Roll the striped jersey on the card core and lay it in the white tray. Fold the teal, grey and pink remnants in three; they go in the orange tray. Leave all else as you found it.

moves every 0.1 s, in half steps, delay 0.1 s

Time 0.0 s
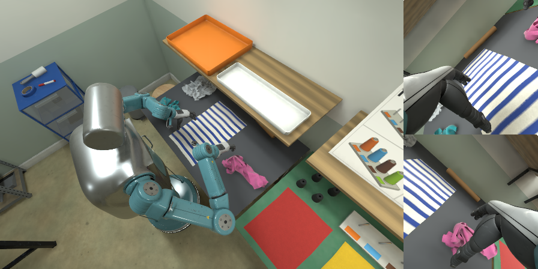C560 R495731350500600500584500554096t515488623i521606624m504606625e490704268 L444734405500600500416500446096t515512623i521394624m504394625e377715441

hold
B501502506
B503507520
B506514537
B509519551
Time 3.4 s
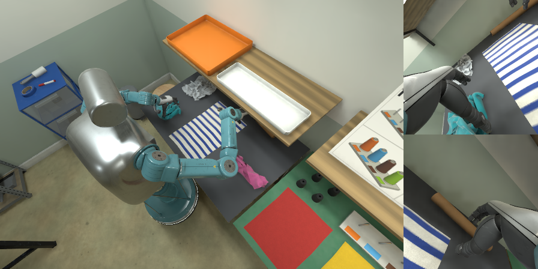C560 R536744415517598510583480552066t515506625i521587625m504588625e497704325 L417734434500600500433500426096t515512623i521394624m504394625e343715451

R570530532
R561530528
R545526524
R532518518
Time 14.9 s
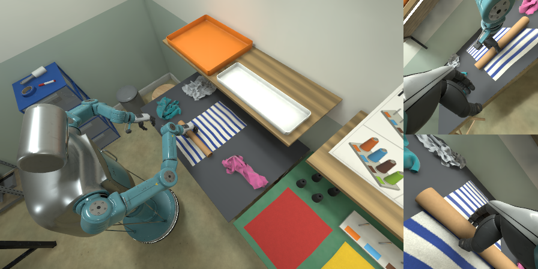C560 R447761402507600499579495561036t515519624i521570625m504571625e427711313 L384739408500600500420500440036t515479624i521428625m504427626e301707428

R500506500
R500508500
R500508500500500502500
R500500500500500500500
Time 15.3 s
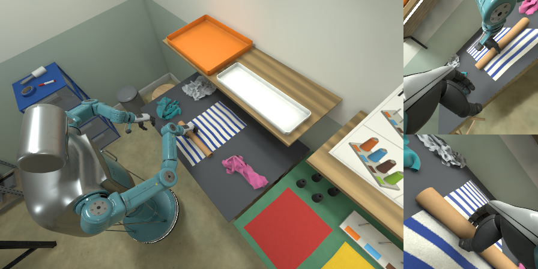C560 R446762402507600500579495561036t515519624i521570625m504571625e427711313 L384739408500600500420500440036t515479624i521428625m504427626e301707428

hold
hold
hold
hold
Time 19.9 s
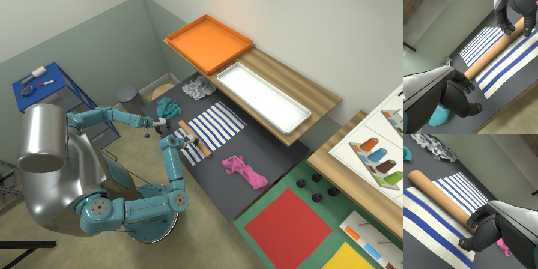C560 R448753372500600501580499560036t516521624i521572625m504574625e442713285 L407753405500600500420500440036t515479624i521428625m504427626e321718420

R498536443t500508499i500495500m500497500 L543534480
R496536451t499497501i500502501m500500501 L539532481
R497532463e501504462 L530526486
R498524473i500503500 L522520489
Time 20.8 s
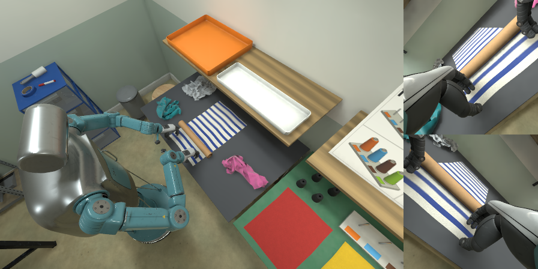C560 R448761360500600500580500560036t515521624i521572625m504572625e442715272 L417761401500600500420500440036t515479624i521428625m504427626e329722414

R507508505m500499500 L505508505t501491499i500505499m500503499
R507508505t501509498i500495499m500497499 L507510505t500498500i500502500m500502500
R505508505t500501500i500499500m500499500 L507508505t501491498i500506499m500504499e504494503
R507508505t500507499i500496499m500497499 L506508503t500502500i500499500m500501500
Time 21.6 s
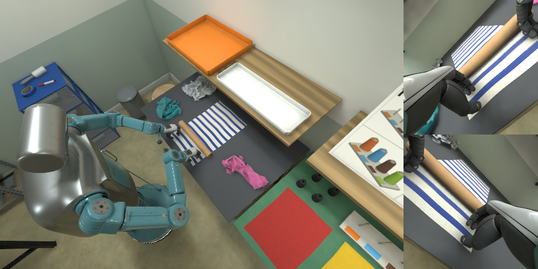C560 R450764361500600499580500560029t515525624i521569626m504570626e441715274 L419764402500600500420500440029t515475624i521431625m504431625e330721414

Rm500500499
hold
R500502500 L500502500
R500504500 L500504500
R500506500 L500506500
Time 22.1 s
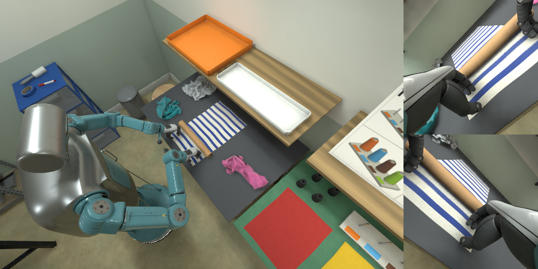C560 R450765361500600500580500560030t515524625i521569625m504569625e441716273 L419765402500600500420500440029t515476624i521431626m504431625e330721414

R500506500 L500506500
R500506500 L500506500
L498508500
hold
L498506500i500499499
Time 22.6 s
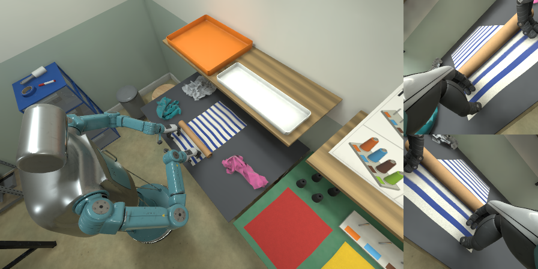C560 R450765361500600500580500560030t515524625i521569625m504569625e441716273 L419765402501600500420501440029t515476624i521431626m504431625e330721414

Rt500505499i500498500 L500506500t500496500i500503499m500501500
R502506500t501514497i500492498m500497499 L502506500t501487497i500510498m500504499
R502506502t502523493i500486496m500494498 L504506503t502478494i500515496m500507498
R504506503t502524492i499484495m500492498 L503506504t503475492i499515496m500508498
Ri499488496m500493498 L504504503i499511496m500507498
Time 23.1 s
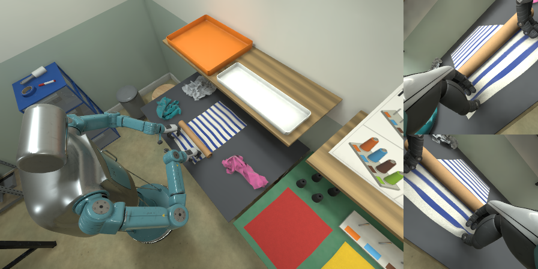C560 R450765362500600500580500560007t516540620i521560623m504565623e441716274 L420765403500600500420500440006t516461621i521443622m504436623e331721414

R504502503t501509497m500495499 Lm500505499
R504502503t501509497i500492498m500496500 L504502503t501489496i500508498m500504500
R504504503t502509497i500491498m500497500 L504504503i500509498m500503500
R504504503t502510496i500490497m500497500 L506506503t501488495i500510497m500503499
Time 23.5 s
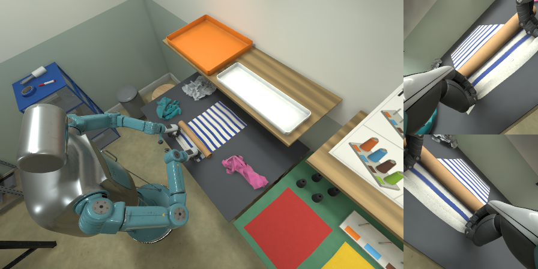C560 R451766362500600500580500560000t516545620i521557623m504559622e441716274 L420766403500600500420500440000t516458620i520444623m504442623e331721413

R503506504t502512495i499489496m500496499 L504506503t502486494i500511496m500504499
R505506505 L503506504t502485494i499511496
R506504503t503513495 L505506505
R506504503i500490497m500497500 Li499511496m500502500
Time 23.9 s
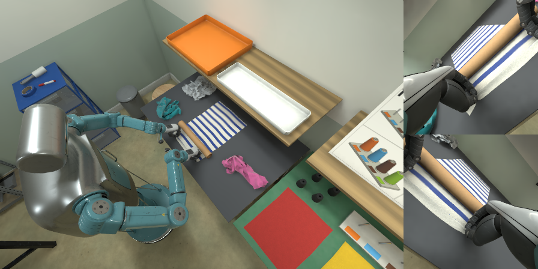C560 R452766363500600500580500560000t514545620i520555622m504556622e441716275 L421766404500600500420500440000t516458621i521446623m504446622e332721413

R506506503t504514495 L503506504t503484494i500512496
R506506503t504514494i500489496 L503506504
R506506503t504516493i499489496m501496499 L505506505t503483493i499512495m500502500
R506504503 Lt503482493i499513495m500503500
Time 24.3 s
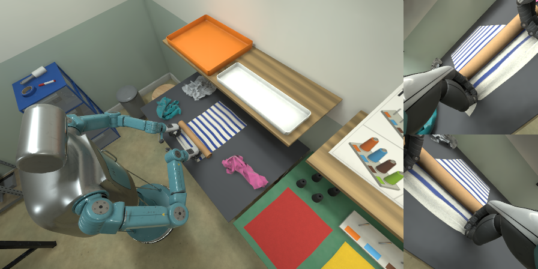C560 R452765363500600500580500560000t514544621i521554623m504555623e441715275 L422765404500600500420500440000t515458622i521447624m504447622e332721413

Ri499489496 Lt503482492
Rt504517493 Lt503481492
Ri500489495m500496498 Li499513495m500503499
L502506502t503480492
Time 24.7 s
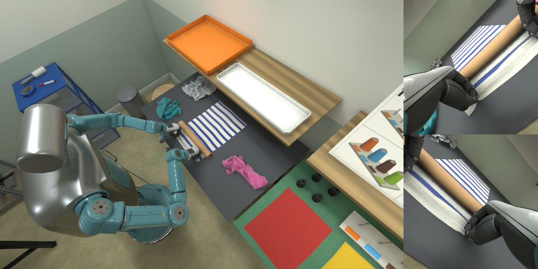C560 R453765363500600500580500560000t514544621i521553623m505555623e441715275 L422765404500600500420500440000t515458622i521448624m504448623e332721413

Rt504518492i499488495m500495498 Li499514494
R502506502 Lm501504498
Lt504479491
Li499514494
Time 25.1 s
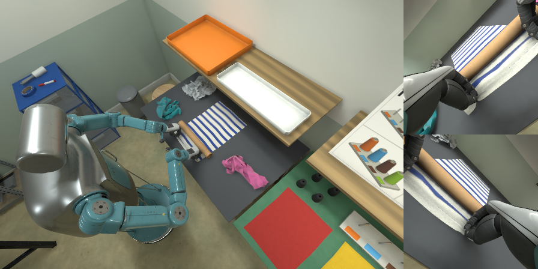C560 R453765363500600500580500560000t514544622i521553624m505555624e441715275 L422765404500600500420500440000t514458623i521448624m504448623e332721413

hold
hold
Li499515493
Lm500505498
hold
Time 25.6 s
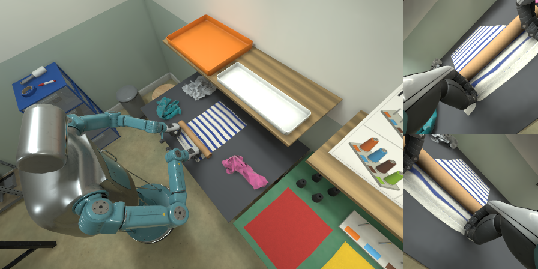C560 R453765363500600500580500560000t514544622i521553624m505555624e441715275 L422765404501600500420500440000t513458623i518448624m505448623e333721413

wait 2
R502502500 L497504504
R504500501 L499500504
R504494503 L499494506
R506488503 L501488506
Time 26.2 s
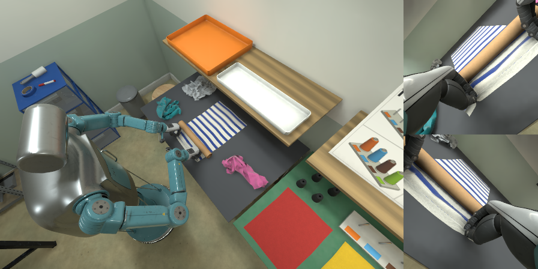C560 R453765363500600499580500560000t514544622i521553624m505555624e442715276 L422765404500600500420500440000t512458623i517448624m505448623e333721414

R504482503 L501484504
R504480503t504519492 L504482503
R504482503 L504482503
R504482503500498500500i499487495m500495498 L504482503
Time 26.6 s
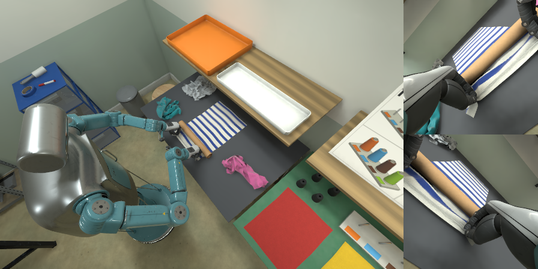C560 R454761364500600500580500560000t514544622i521553624m505555624e443714276 L423762405500600500420500440000t512458623i517448624m505448623e333719414

R504482503t504519491 L502482502
R504484501i498486494m500494497 L502484502500498500500
R502488500t504520491 L501488504
R502492500 L502492502
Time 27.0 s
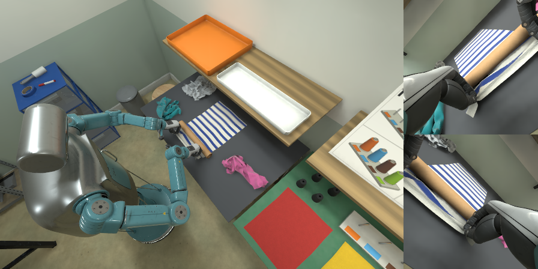C560 R454758364500600500580500560000t514544622i521553624m504554624e443713276 L423758406500600500420500440000t512458623i517448624m505448623e334719415

hold
Ri500486494
Rm501494498 L500500500
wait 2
Ri499485493
Rm500494497
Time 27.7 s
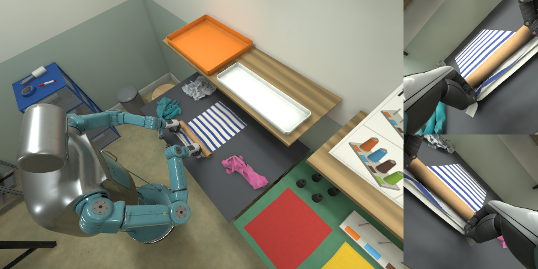C560 R455757364500600500580500560000t513545623i520553624m505554624e444713276 L423757406500600500420500440000t512458623i517448624m505448623e335718415

hold
hold
hold
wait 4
R502496502 L502496502500500502500
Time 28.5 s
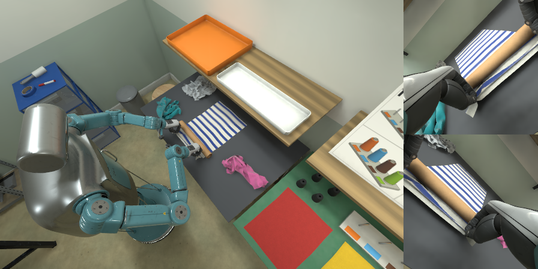C560 R455757364500600500580500560000t512544623i517553624m504554624e444713276 L423757406500600500420500440000t512458623i517448624m505448623e335718415

R504492503500500502500 L505492505499500504500
R507488505497502506500 L507488505497502506500
R509486505495502507500 L509488505495502505500
R513486510495500507500 L513486508495500507500
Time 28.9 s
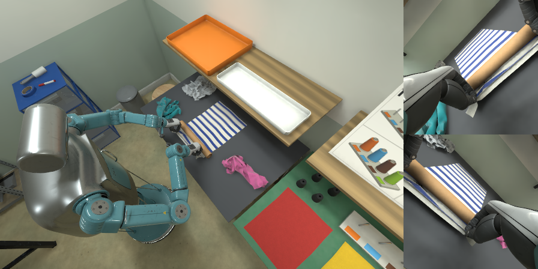C560 R456755365497600498580504560000t512544623i517553624m504554624e444711278 L425755407497600498420496440000t512458623i517448624m505448623e337717415

R515488510495500507500 L515486512495500507500
R517488510493500507500 L517486512495500507500
R517488510493500509500 L515490512493500509500
R518490513493500509500 L517490512492500511500
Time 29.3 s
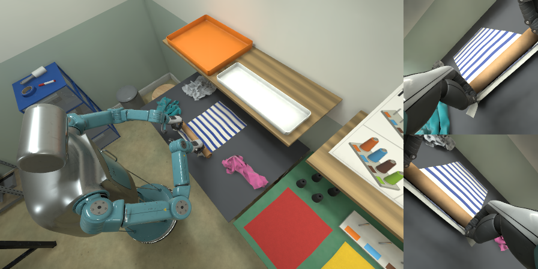C560 R459753367491599493580511559000t512544623i517553624m504554624e446709283 L428752409491599493420489440000t512458623i517448624m505448623e342714416

R518492513493500509500 L520492515492500511500
R520494515492500511500 L520494515493500509500
R520496513492500511500 L518496515493500509500
R520500515492500511500 L520500515492500511500
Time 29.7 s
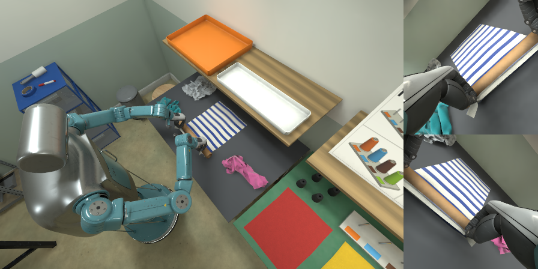C560 R462751370483598488578521559000t511544623i517553624m504554624e446705289 L431751412483598488422479441000t512458623i517448624m505448623e348710415

R520502513493500509500 L520502515492500511500
R520502515493500509500 L520504515492500511500
R518504515492500511500 L520504515492500511500
R520504515492500511500 L520504515493500509500
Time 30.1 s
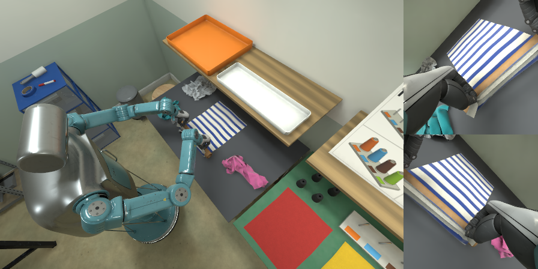C560 R466752373475595482576530557000t512544622i517553624m504554624e446702296 L435752415475595482424469443000t512458623i517448624m505448623e356706413

R520506513493500509500 L518504513495500507500
R520504513495500505500 L518504515497500506500
R518504513496500503500 L518504515497500506500
R520502515497500504500 L520504515495500505500
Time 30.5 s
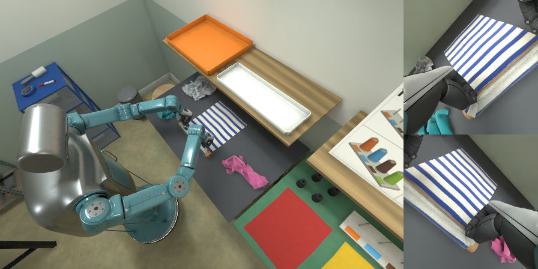C560 R470753376470593478574537556000t512544622i517553624m504554624e444699303 L439753418470593478426463444000t512458623i517448624m505448623e362701410

R518504515497500506500 L520504513495500505500
R518504513497500506500 L517504512497500504500
R515504510497500504500 L515502510497500504500
R511502508498500502500 L511502510
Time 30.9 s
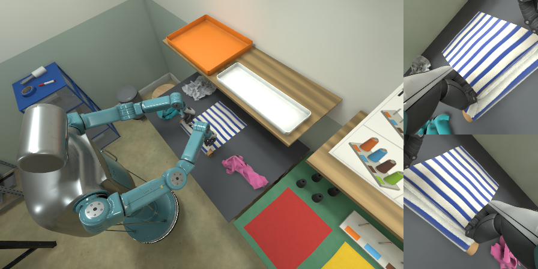C560 R474753379467591476573541555000t512544622i517553624m504554624e442694311 L443753420467591475427458446000t512458623i517448624m505448623e369695406

R507502505 L509502507500500502500
R504500503498500500500
R502500500 L502500500
hold
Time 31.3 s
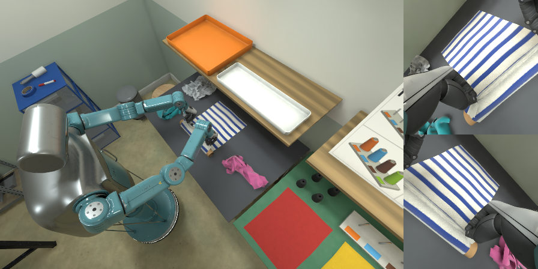C560 R475753379466591475573542554000t512544622i517553624m504554624e441692313 L444753421466591475427458446000t512458623i517448624m505448623e372692404

hold
hold
R502504500 L502504502
R504508503 L502508502
R506510503 L502508502
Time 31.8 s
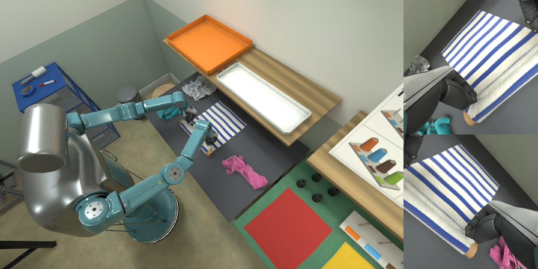C560 R475754379466591475573542554000t512544622i517553624m504554624e440692314 L444754421466591475427458446000t512458623i517448624m505448623e372692403

R506508503 L501508504
hold
hold
R500500500
